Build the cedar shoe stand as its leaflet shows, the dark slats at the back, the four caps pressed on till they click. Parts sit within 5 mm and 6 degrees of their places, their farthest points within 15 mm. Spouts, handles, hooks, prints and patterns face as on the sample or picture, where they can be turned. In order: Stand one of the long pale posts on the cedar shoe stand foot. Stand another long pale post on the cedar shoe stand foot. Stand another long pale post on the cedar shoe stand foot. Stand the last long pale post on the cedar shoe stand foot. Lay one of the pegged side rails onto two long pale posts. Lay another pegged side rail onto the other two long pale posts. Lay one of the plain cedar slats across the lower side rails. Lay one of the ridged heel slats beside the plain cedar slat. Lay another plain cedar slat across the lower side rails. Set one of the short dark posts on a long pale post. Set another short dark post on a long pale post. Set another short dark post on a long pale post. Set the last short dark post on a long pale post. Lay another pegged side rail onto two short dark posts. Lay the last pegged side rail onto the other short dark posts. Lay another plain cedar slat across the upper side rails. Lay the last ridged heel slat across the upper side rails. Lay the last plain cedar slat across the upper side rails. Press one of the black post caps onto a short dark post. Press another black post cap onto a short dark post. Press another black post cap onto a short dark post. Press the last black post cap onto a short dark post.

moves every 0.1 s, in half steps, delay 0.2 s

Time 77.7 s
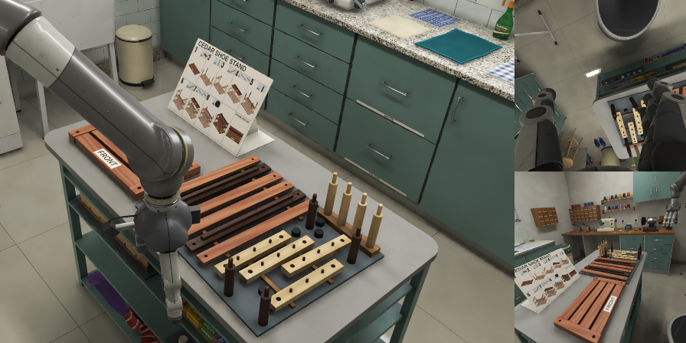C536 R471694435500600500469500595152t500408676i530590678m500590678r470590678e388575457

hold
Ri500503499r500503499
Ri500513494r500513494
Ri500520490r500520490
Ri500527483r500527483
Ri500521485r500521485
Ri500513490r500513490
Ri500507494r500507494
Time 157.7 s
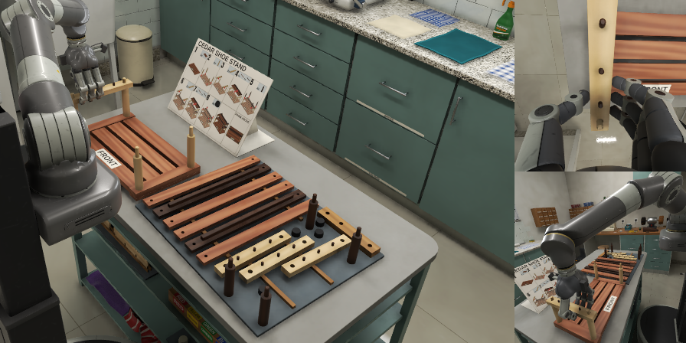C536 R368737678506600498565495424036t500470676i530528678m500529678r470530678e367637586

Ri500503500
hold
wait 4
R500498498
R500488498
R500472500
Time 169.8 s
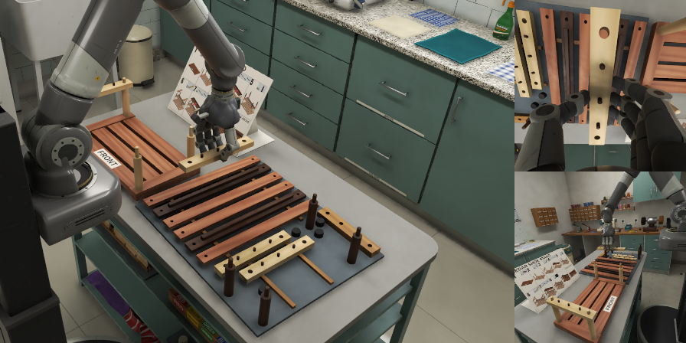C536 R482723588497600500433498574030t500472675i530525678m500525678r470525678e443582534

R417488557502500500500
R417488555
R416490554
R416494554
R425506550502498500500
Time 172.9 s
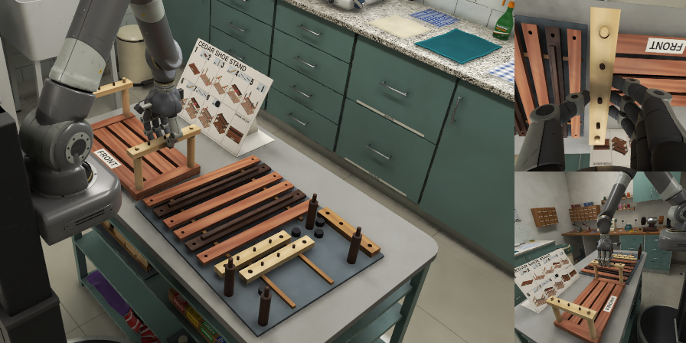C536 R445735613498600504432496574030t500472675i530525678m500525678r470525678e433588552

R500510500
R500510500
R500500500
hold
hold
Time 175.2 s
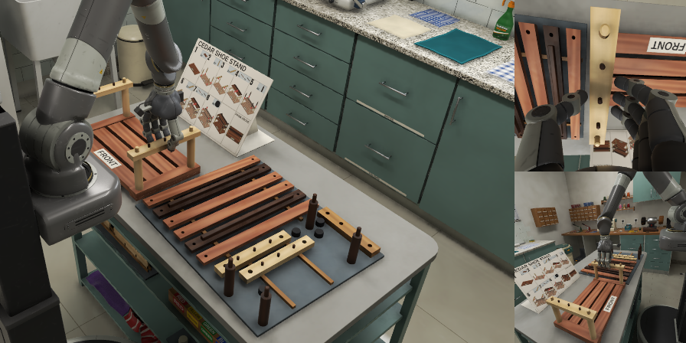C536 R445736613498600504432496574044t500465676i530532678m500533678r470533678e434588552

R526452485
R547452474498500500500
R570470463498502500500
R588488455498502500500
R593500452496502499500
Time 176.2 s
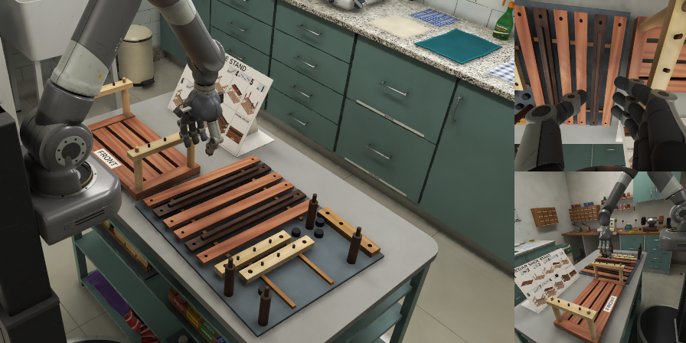C536 R478727595499600501434498575044t500465676i530532678m500533678r470533678e443584538

R577550458499502498500
R568566462499502498500
R554582469
R539590480500502498500
R525588487
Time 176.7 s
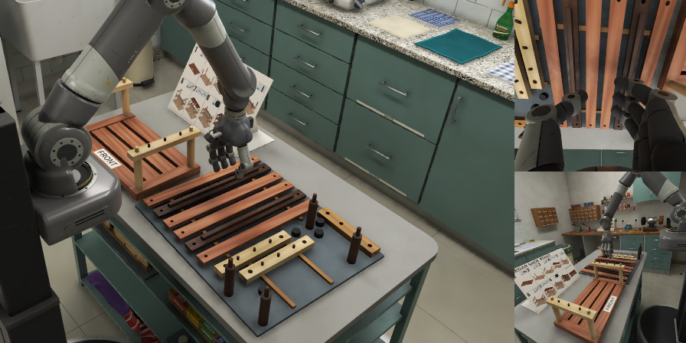C536 R500741583500600499436501576044t500465676i530532678m500533678r470533678e457592538

R512578493
R502558499
R500536500
R500514500
hold
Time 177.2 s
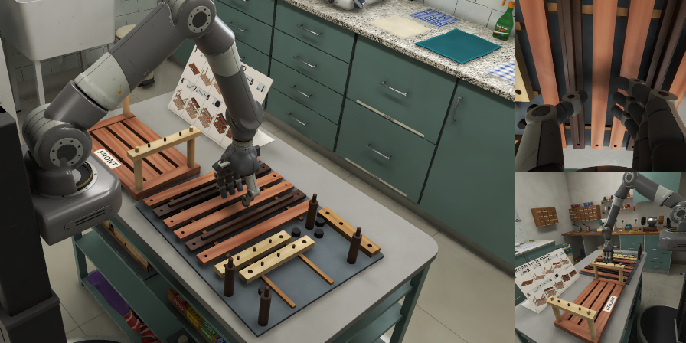C536 R505761581500600499436501577044t500465676i530532678m500533678r470533678e469607544

hold
R498500500
hold
Rt500501500i500499500m500498500r500498500
R500510500498500500500t500503500
R498524500t500501500
R498532500t500504499i500498499m500497499r500497499
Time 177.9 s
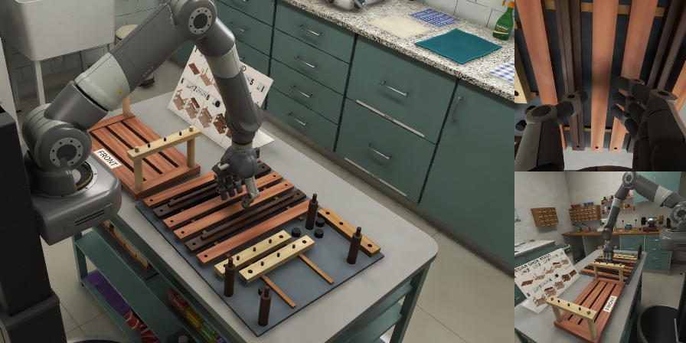C536 R505762581501600499436501577043t500466676i530532678m500532678r470532678e470608546

R500532500t500512497i500493499m500493498r500493498
R500522500t500500501i500500501m500499500r500499500
Rt500506499i500497500m500496500r500496500
Rt500496502i500501501m500502501r500502501
hold
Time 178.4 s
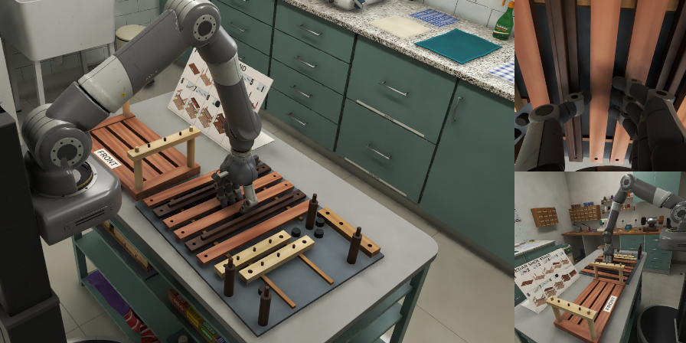C536 R504769581501600498436502577032t500472674i530528677m500527677r470527677e472613548

Rt500495501i500502500m500503500r500503500
Rt500486500i500511500m500511500r500511500
Rt500483500i500514500m500514500r500513500
Rt500484500i500509500m500513500
Rt500489500i500503500m500506500r500503500
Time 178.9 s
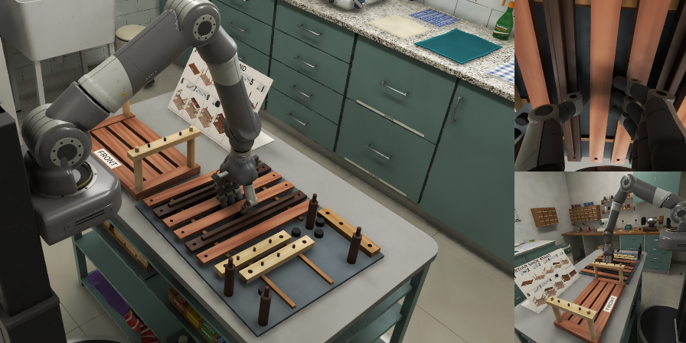C536 R504769581501600499436502577047t500464676i530534678m500534678r470534678e472613548

Rm500501500
Rt500497500i500499500m500499500
Rt500499500m500498500
Rt500502500m500498500
Rt500504500m500498500
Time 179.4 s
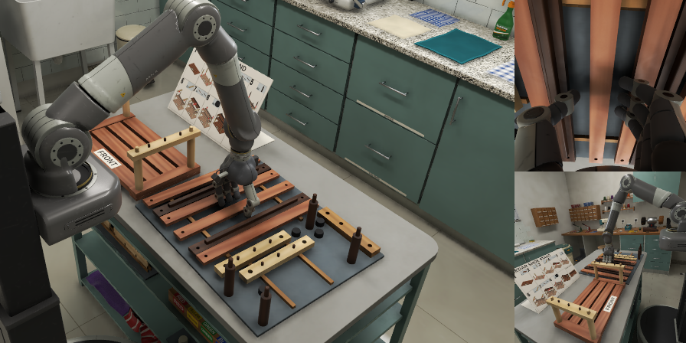C536 R504769581501600499436502577067t500452676i530540678m500542678r470540678e472613548

Rt500506500
hold
Rt500504500
hold
hold
hold
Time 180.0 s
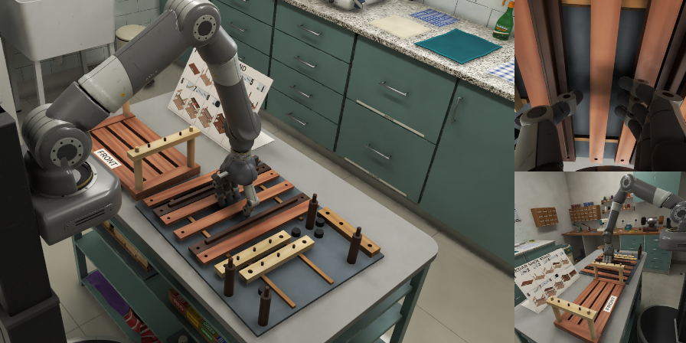C536 R504769581501600498436502577058t500458676i530539678m500540678r470540678e472613548

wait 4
R500500498503502503500t500505500i500495500m500495500r500495500
R502502499507502504500
R503510497507500504500t500505500m500495500r500495500
R502516499505500503500t500506499i500497500
R500510502t500501500i500499500m500499500r500499500
R500502500
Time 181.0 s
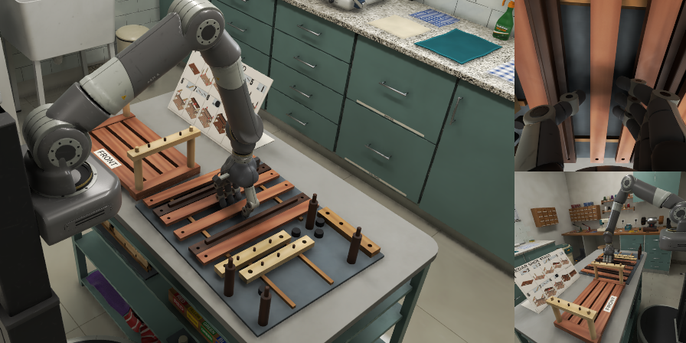C536 R505770580499600502437498577050t500462676i530535678m500535678r470535678e475614545

Rt500499500
hold
Rt500504500i500496500m500496500r500496500
Rt500505500i500495500m500495500r500495500
Rt500505500i500495500m500495500r500495500
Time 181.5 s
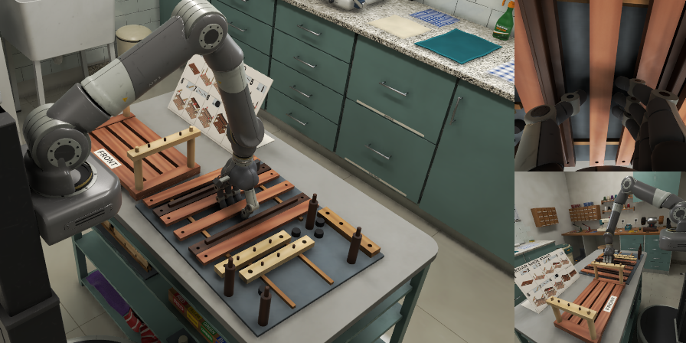C536 R505772581498600503437496578047t500464676i530534678m500534678r470534678e476615544

Rt500505500i500495500m500495500r500495500
Rt500505500i500495500m500495500r500495500
Rt500500501i500495500m500495500r500495500
Rt500504498i500498499m500498499r500499499
Rt500514495i500495498m500495498r500495498
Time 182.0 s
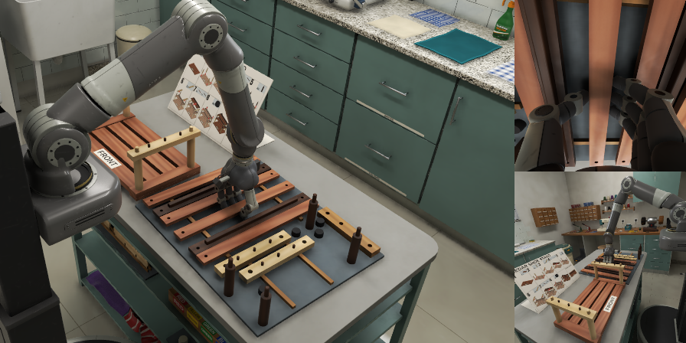C536 R505772581498600503437496577035t500469676i530527678m500527678r470528678e476615544

Rt500522492i500491497m500492497r500491497
Rt500522492i500489497m500490497r500489497
R500498500m500489497
R500486500i500488497
R500468500
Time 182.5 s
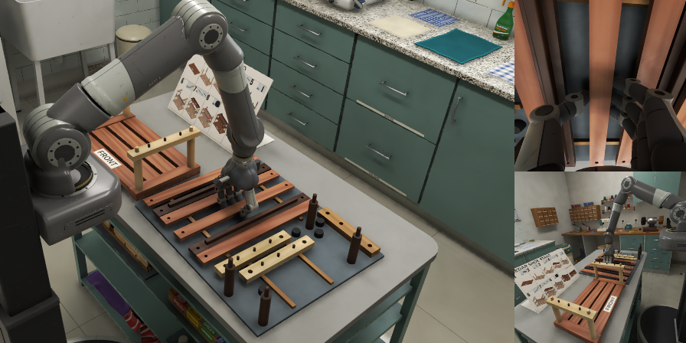C536 R505772581498600503437496578032t500471675i530527678m500527678r470527678e476615544

R498446500e476460486
R495426503500502500500e467448482
R490410508500506502500e458440478
R482404514500508502500
R470406522500512500500
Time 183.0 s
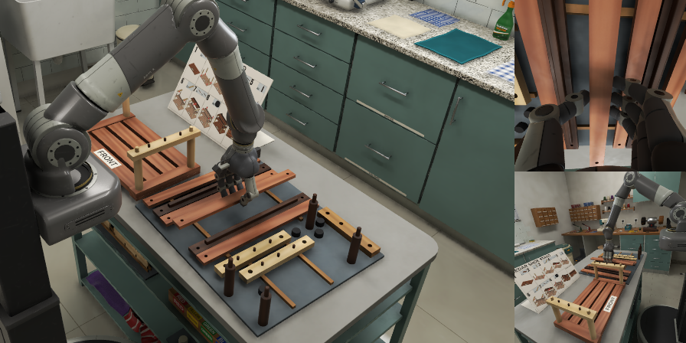C536 R504758581498600504438496578032t500471675i530527678m500527678r470527678e471607541

R461412528500518500500
R451422536500524502500
R443430542501526502500
R435442549501530502500
R431454552501532502500
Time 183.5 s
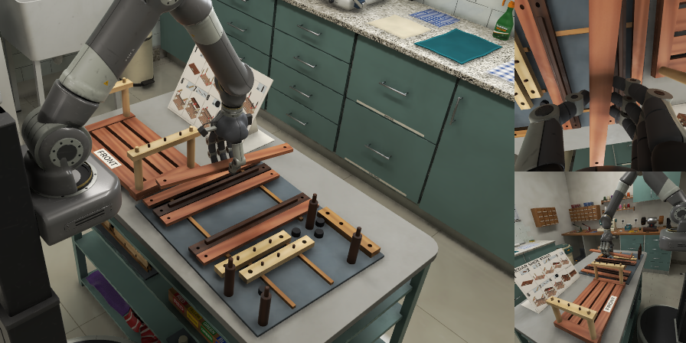C536 R492732590499600505454495589032t500471675i530527678m500527678r470527678e451588537

R428464555500534500500
R428472555500534500500
R426480553501534502500
R429486551501534502500
R428492553502532500500
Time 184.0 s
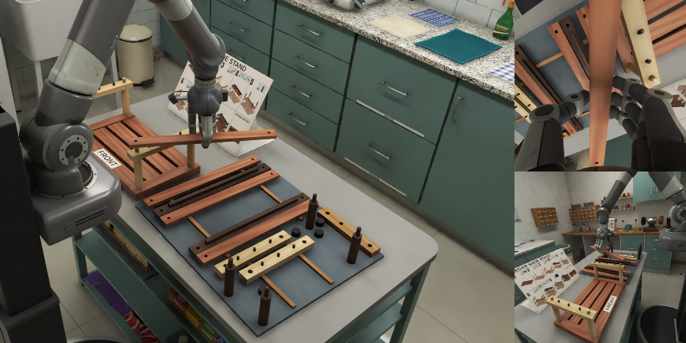C536 R474723604500600506482494598032t500471675i530527678m500527678r470527678e439583540

R426496555502532500500
R426498555502534500500
R428498553502534500500
R428498553502534499500
R426500553502534499500
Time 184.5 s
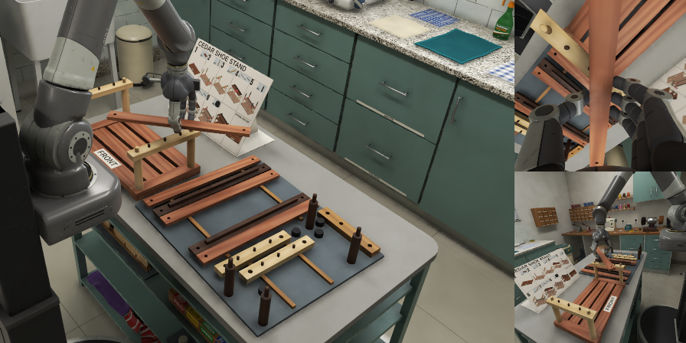C536 R452721620502600507518493598032t500471675i530527678m500527678r470527678e425584549

R428500555502534499500
R428500553502532500500
R428500553502532500500
R428500553502534499500
R426502555502534499500
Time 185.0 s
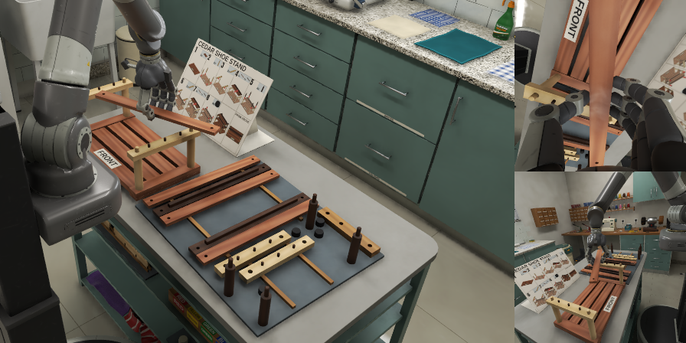C536 R434721634505600507545491589032t500471675i530527678m500527678r470527678e416586556

R428506553502534499500
R433516548502530500500
R445526541502526500500
R468530523502516499500
R486528509
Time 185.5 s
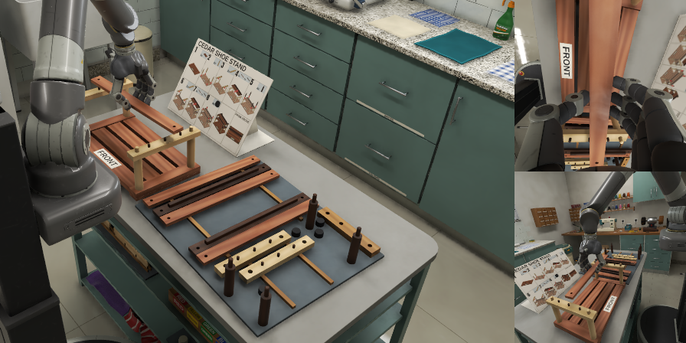C536 R414724648508599507570490571032t500471675i530527678m500527678r470527678e403593565

R498514501502500500500
hold
hold
hold
hold
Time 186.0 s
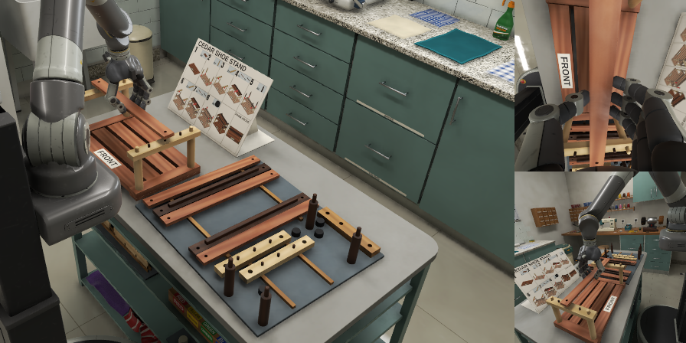C536 R412729650509599507573489567032t500471675i530527678m500527678r470527678e399597570

R500500500
R500504498497502503500
R499508496496502507500
R500510498497500505500
R500510498
R499510498
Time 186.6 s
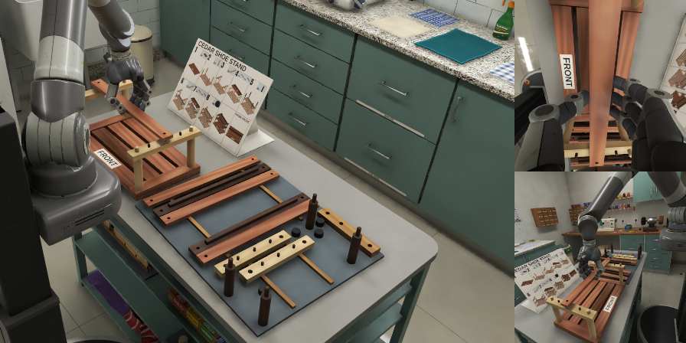C536 R411730650506600505574492566032t500471675i530527678m500527678r470527678e401598570

R500510498
R502512499500500502500
R500512498
R500510500
R500508500
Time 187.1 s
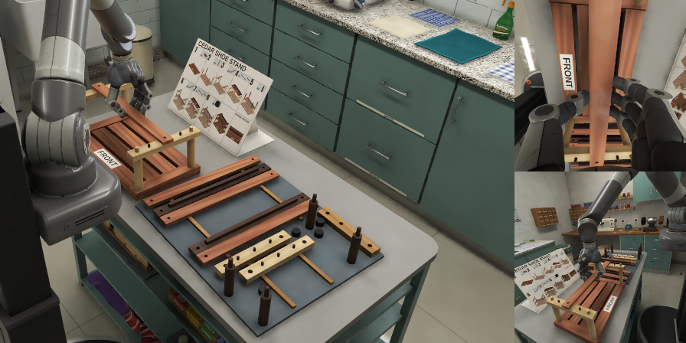C536 R411734650505600504574494567032t500471675i530527678m500527678r470527678e402600572

hold
R500500500
hold
hold
hold
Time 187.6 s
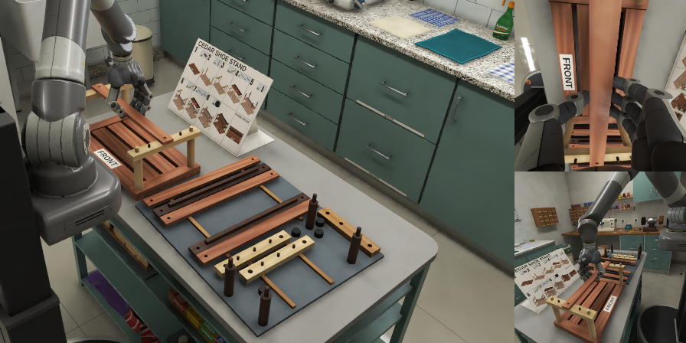C536 R411734650505600504574494567032t500471675i530527678m500527678r470527678e402600572

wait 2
Rt500515496i500491497m500491498r500491498
Rt500505499i500497499m500497499r500497499
Rt500499500i500501500m500501500r500501500
Rt500498500i500502500m500502500r500502500
Rt500497500i500503500m500503500r500503500
Rt500496500i500504500m500504500r500504500
hold
Ri500503500
Rm500501500r500501500
Rt500499500m500501500r500501500
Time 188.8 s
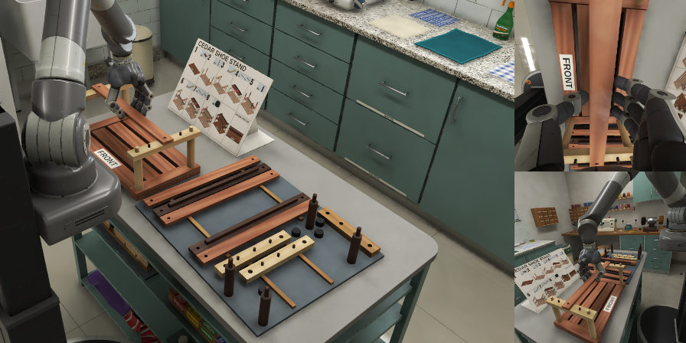C536 R411734650505600504574494567043t500466675i530532678m500532678r470532678e402600572

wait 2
R500496500
R500484500
R502470499500502500500
R515456489500510500500
R529452480498518500500
R545462474498526500500
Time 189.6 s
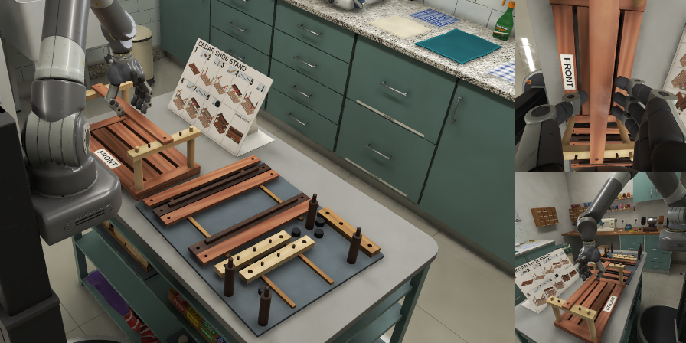C536 R412730650505600505575494566045t500465675i530533678m500533678r470533678e402598571

R555476468500534500500
R558488464500536500500
R555494466500534500500
R555498466498534500500
R555500466498534500500
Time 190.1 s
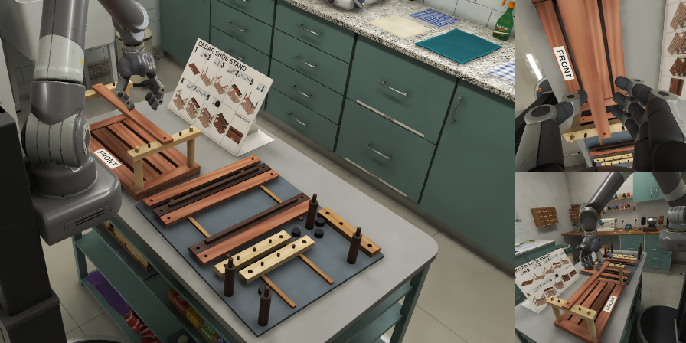C536 R424722642506600503589494544045t500465675i530533678m500533678r470533678e404592564

R557500466500534498500
R558500464500534498500
R555498466500536500500
R555500466500536500500
R555500466500534500500
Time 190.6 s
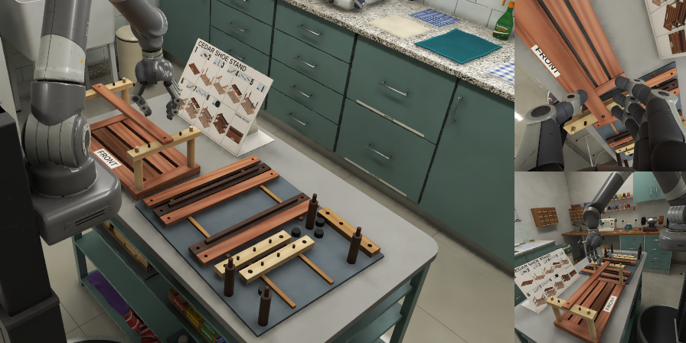C536 R441721631507600501599493509045t500465675i530533678m500533678r470533678e408589560

R556500464500534500500
R557502466498534500500
R557504466498534500500
R557508466500534500500
R555510466500534500500
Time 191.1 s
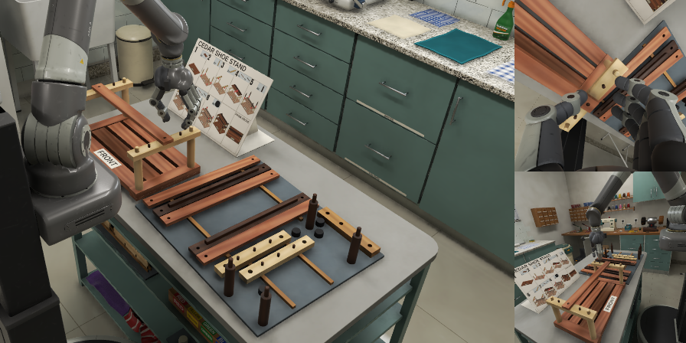C536 R455722622506600499598494479045t500465675i530533678m500533678r470533678e411588559

R556514464500534498500
R555518466500534498500
R557524466500534500500
R557534466500534500500
R555550466500534500500
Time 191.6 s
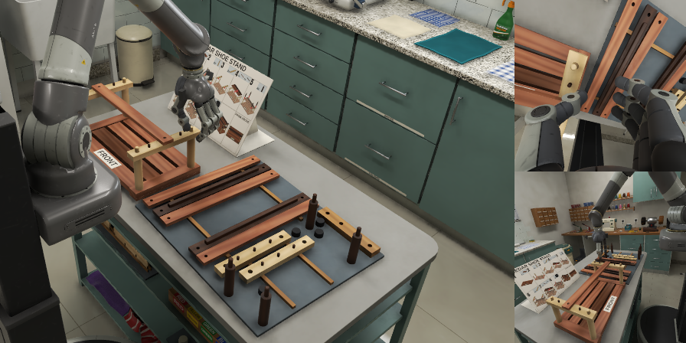C536 R470725613506600497585493448045t500465675i530533678m500533678r470533678e416590561

R551564467500532500500
R539572474500524498500
R526574484500516498500
R512558493
R505538497500502500500
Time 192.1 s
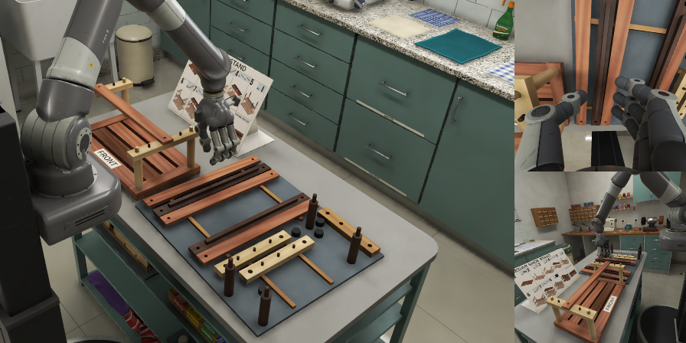C536 R484740604504600495566494425045t500465675i530533678m500533678r470533678e426599568

R500518500
hold
hold
hold
R500494500501500496500t500503501i500495500m500496500r500496500
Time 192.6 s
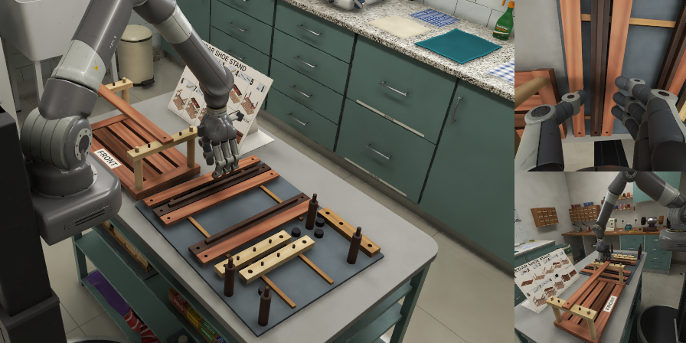C536 R486749603504600495563493423045t500465675i530533678m500533678r470533678e430605572

R498490501502500492500t500510501i500489500m500489500r500489500
R496486501500500492500t500505499i500497499m500497499r500497499
R500488502500498492500t500503500i500497500m500498500r500498500
R501492502t500503499i500498500m500499500r500499500
R500498500t500511497i500493499m500494499r500494499
